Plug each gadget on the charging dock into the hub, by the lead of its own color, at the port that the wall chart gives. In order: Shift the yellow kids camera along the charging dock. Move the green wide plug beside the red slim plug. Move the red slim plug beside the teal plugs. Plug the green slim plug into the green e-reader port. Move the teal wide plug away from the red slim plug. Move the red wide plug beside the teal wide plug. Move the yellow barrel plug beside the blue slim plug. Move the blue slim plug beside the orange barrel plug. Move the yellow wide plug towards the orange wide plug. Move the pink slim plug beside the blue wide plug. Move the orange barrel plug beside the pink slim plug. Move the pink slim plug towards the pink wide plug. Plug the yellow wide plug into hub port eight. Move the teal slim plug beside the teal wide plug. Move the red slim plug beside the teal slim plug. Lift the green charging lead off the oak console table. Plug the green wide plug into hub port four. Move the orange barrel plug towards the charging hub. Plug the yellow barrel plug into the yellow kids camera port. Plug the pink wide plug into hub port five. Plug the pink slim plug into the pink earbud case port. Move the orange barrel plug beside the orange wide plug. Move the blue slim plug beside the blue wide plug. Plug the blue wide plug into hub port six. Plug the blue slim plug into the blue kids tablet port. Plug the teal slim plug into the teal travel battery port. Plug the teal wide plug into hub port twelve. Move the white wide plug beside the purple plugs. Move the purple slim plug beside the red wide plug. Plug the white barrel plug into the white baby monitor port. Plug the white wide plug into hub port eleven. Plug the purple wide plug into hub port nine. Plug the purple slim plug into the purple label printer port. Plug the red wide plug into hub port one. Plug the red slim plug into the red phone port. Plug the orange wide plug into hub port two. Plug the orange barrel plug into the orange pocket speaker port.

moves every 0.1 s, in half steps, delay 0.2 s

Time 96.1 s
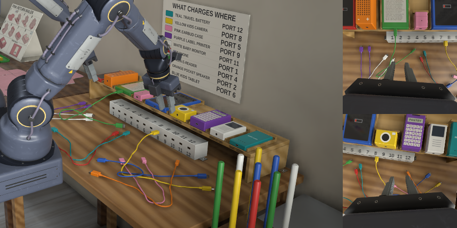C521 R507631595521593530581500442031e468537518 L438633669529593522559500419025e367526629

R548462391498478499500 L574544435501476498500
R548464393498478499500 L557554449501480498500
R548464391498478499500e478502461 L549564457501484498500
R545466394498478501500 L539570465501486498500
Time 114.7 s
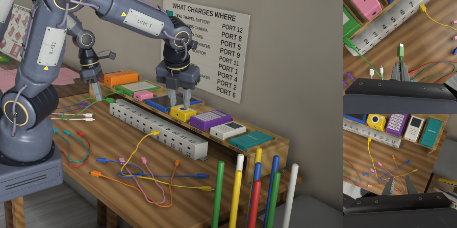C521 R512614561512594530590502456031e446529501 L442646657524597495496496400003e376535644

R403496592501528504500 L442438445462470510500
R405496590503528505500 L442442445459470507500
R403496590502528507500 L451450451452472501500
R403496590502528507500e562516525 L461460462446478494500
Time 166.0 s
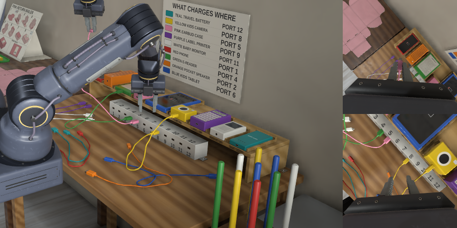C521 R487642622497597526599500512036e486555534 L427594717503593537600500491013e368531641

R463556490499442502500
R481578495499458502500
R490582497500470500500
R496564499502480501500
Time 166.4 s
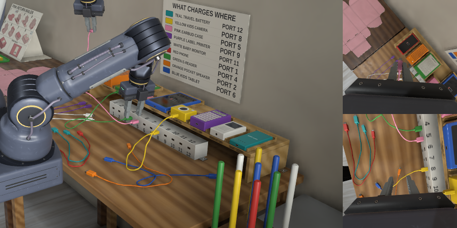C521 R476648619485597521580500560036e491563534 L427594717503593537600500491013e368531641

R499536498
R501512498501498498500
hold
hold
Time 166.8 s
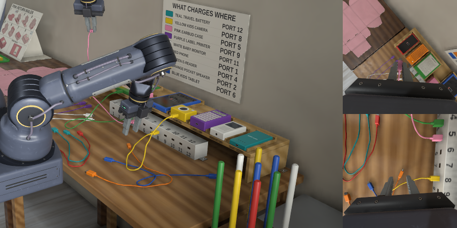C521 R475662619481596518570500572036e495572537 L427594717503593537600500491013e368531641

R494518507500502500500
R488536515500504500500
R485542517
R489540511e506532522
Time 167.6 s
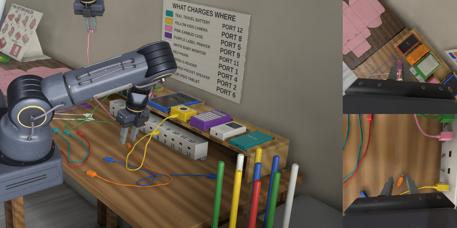C521 R473673622482597518571500571036e496579544 L427595717503593537600500491013e368531641

R512502487
hold
hold
R499498498500500500464
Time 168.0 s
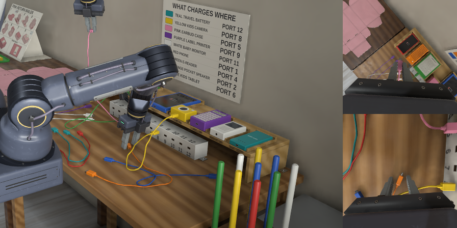C521 R474676621482597519571500571036e497580543 L427594717503593537600500491013e368531641

hold
hold
hold
hold
hold
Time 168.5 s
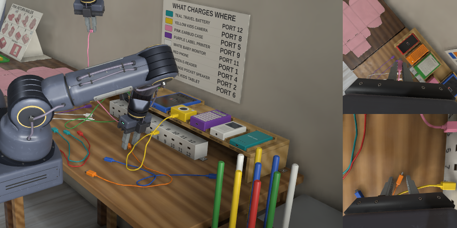C521 R474676621482597519571500571028e497580543 L427594717503593537600500491013e368531641

hold
hold
R478490490
R453482481500502500500
R436474470
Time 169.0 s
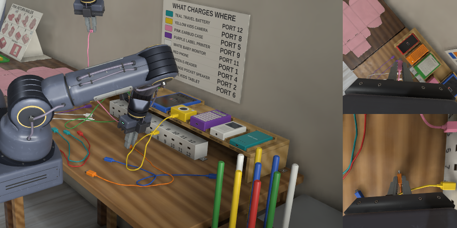C521 R474676621482597519571500571011e497580543 L427594717503593537600500491013e368531641

R429470458500502500500
R426468438e484450477
R432466421499504502500e481446462
R443464406e476440444
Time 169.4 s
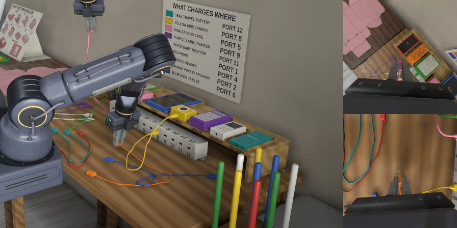C521 R463672615482597519572499570011e494572542 L427594717503593537600500491013e368531641

R457460399500504500500e470438428
R482448398500504500500
R508434401499504502500
R530428406499504502500
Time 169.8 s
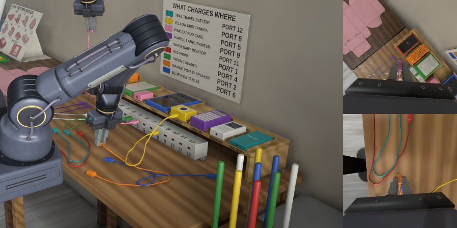C521 R451664597483597520573499568011e489559530 L427595717503593537600500491013e368531641

R536426412499504502500
R540424414498504499500e376426400
R540426415498504499500e339406446
R535432425499504502500e322402506
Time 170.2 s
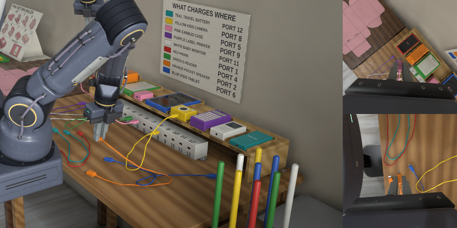C521 R455650577483596520576499565011e474545504 L427594716503593537600500491013e368531641

R533438432e324412562
R532438434500502500500e343436588
R538432428500504500500e372462581
R542426420502504501500e411482554
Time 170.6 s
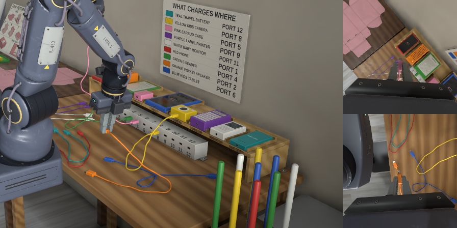C521 R462636561483597520578501563011e439526503 L427594716503593537600500491013e368531641

R549430412500504500500
R541454424500504500500
R516520473498506499500
R490578520498506501500
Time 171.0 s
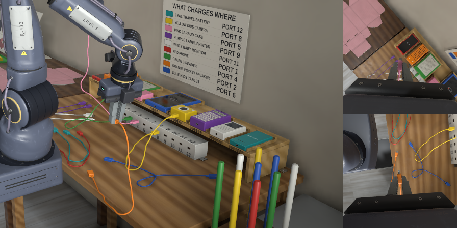C521 R471622545484596521580499560011e418521516 L427594717503593537600500491013e368531641

R475606547
R471606552500504500500
R476598551501506498500
R480592552
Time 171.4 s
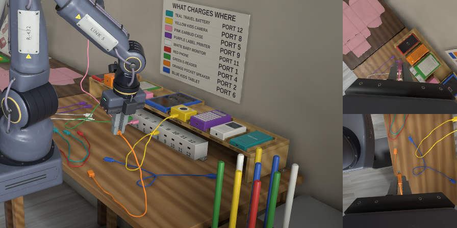C521 R471633546484597521582501558011e430523508 L427594717503593537600500491013e368531641

R481588553502504499500
R484582552
R485578548
R488572544501502498500
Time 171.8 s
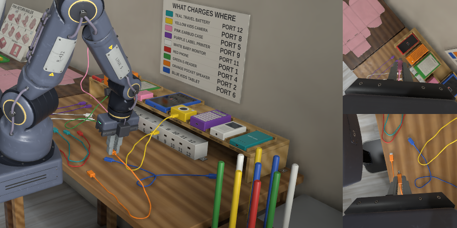C521 R467653557485596522583501555011e458536497 L427594716503593538600500491013e368531641

R491560535501504498500
R493546525
R496540515
R496530505
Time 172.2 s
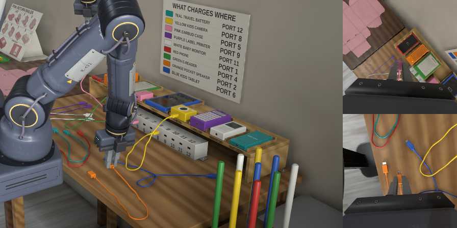C521 R465669566485596522584500554011e477546510 L427594717503593538600500491013e368531641

R498516501
hold
hold
R499500498500500500512
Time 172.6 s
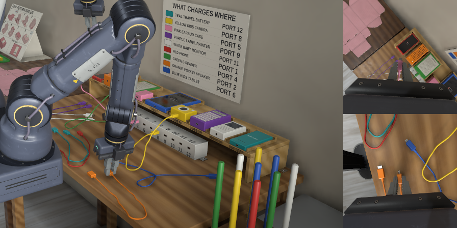C521 R464675568486596523585500553011e482549520 L427594717503593537600500491013e368531641

hold
hold
R498498499
hold
hold
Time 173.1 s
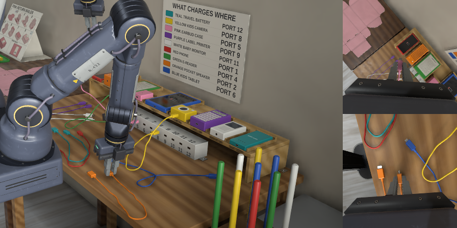C521 R464675568486596522585500553019e482549520 L427594716503593537600500491013e368531641

R498498499500500500509
R500482500
R500458500
R499432498
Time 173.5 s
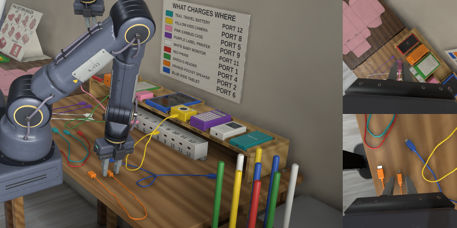C521 R464675568486596522585500553032e482549520 L427594716503593537600500491013e368531641

R498414499
R498402501
R499400504500496500500
R498412522501478502500
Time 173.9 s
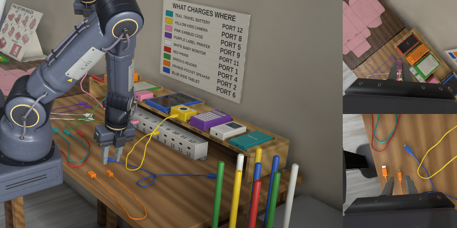C521 R464662568486596522585500553032e473543509 L427594716503593537600500491013e368531641

R495434548505454505500e510510492
R496462569506436508500e569546513
R497484580508426508500
R497508578506426508500
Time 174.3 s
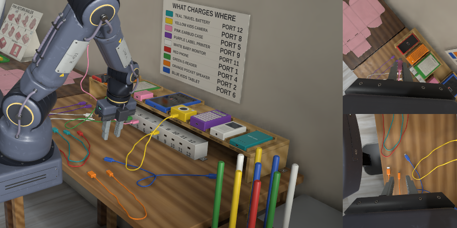C521 R464645573482596521575500566032e463537503 L427594716503593537600500491013e368531641

R496528567504432507500
R497552549502444507500
R498572524503464505500
R498578508501476502500
